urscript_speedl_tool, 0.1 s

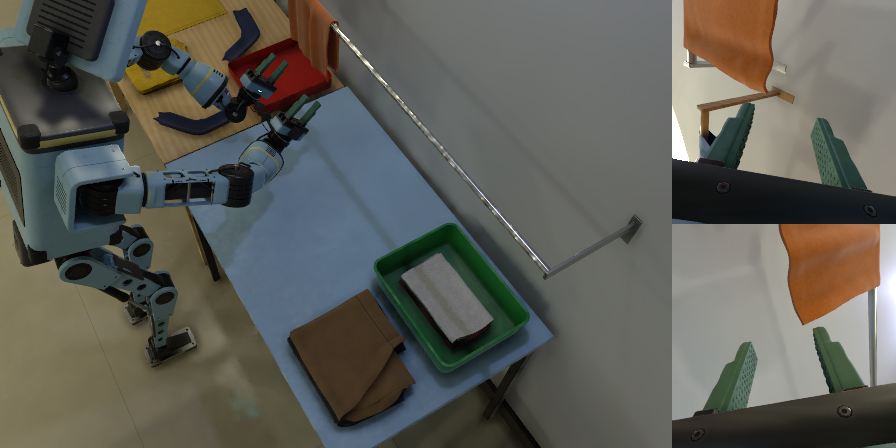R -84 1456 1380, 66 -64 40, -55 -77 -32, 52. L -187 1461 1559, 68 -63 39, 53 78 33, 52. Base. Camera 1730, 0 84 55, 100 1 0

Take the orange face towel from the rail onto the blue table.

speedl(in_tool([-0.009, -0.004, 0.092, -0.31, 0.00, -0.01]), a=5) # right
rq_move(135) # right
speedl(in_tool([0.008, -0.006, 0.090, 0.28, 0.01, 0.02]), a=5) # left
rq_move(133) # left
set_base([0.000, 0.000, 0.00])
